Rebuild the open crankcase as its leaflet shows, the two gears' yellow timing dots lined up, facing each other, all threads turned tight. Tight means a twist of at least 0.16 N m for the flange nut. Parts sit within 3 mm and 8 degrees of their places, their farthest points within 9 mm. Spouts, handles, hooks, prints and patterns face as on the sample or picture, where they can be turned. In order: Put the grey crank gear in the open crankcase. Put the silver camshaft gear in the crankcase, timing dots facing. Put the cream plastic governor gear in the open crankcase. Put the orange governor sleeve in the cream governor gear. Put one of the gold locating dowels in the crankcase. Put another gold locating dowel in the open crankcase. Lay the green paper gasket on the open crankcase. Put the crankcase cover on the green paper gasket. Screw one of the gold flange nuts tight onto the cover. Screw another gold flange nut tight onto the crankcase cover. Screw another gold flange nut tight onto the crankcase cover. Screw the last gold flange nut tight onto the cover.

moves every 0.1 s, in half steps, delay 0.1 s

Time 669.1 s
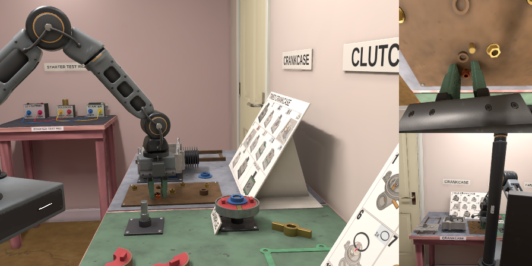C510 R469589499500600500598500522021e411480480

hold
R500500497500500500497
hold
R500500500500500500497
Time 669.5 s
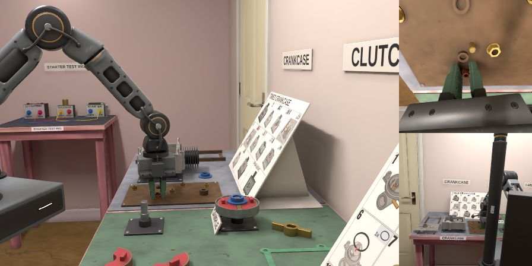C510 R469589499501600500598499522013e411480480

hold
R500500500500500500497
R500500500
R500500500500500500497
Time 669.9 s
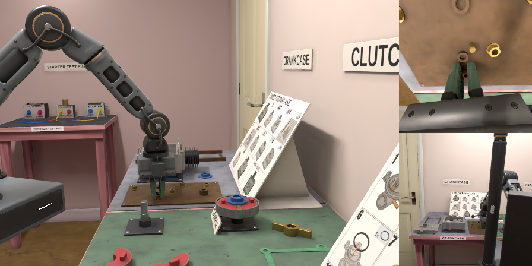C510 R469589499501600500598499522011e411480480

hold
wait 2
R500492500
R500482500
R500466500
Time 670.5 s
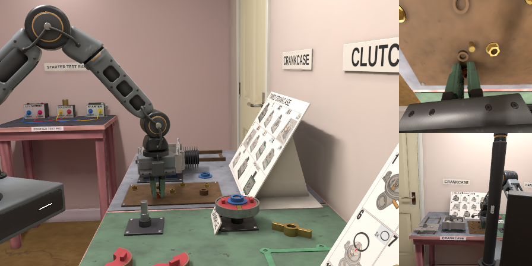C510 R469587499501600500598499522010e410479480

R500448500
R500428500
R500414500
R499404504
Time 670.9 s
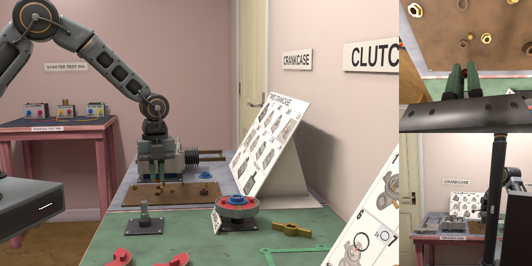C510 R469572499501600500598499522010e403473477

R499402512
R496408529499502502500
R493420550
R491442573500504500500
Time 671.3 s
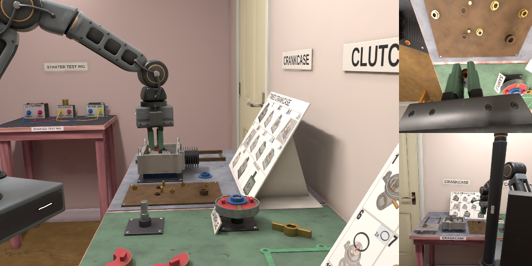C510 R467550508501600500598499520010e396468477

R487460588500506500500
R486482597500506500500
R485494601500506500500
R485500601502506501500
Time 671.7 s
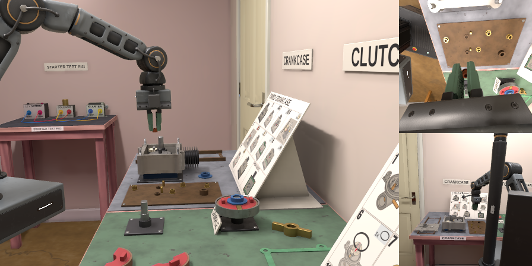C510 R465546526501600499599499516010e396470485

R486500604502508501500
R484502603500508500500
R484502603501506498500
R485500601503506500500
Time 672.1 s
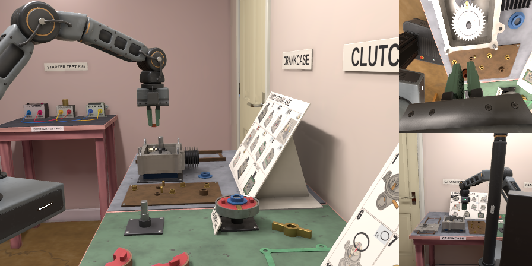C510 R461546552501600500599499510010e398477496

R486500599502506501500
R487502595500506500500
R487506585501506498500
R489516566
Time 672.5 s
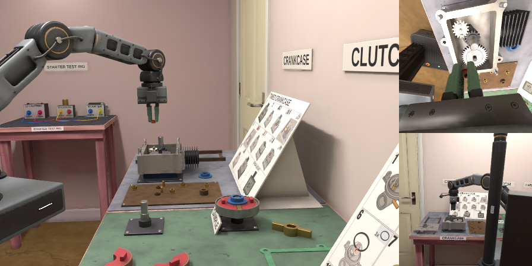C510 R458547572501600500600499506010e401488508

R494532545502502501500
R498552523
R498564509
R499560502
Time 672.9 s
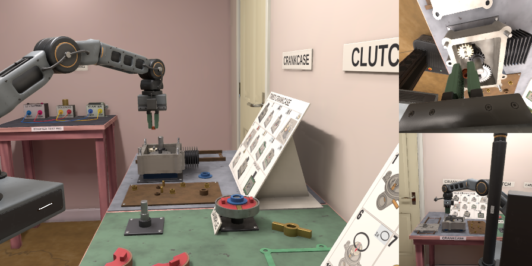C510 R457557577500600500600500505010e403494513

R500548500
R501534498
R500522497
R500512500
